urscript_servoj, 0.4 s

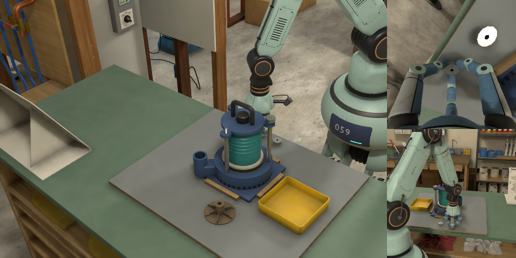R joints 34 27 128 9 20 -47, 302 -213 887, 0 0 -100, 100 8 0, 23, tips 0 -18 146, 17 10 146, -17 10 146. Torso joints 302. Camera 1331 507 1802, -58 -57 -58, -67 74 -6
servoj([0.5896, 0.4643, 2.2408, 0.1611, 0.3557, -0.8225])
rq_move(214)
set_thumb([0.000, -0.018, 0.146])
set_index([0.017, 0.010, 0.146])
set_middle([-0.017, 0.010, 0.146])
set_torso([0.302])

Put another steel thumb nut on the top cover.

servoj([0.5908, 0.4481, 2.2423, 0.1567, 0.3697, -0.8057])
rq_move(242)
set_thumb([0.000, -0.010, 0.143])
set_index([0.008, 0.005, 0.142])
set_middle([-0.008, 0.005, 0.142])
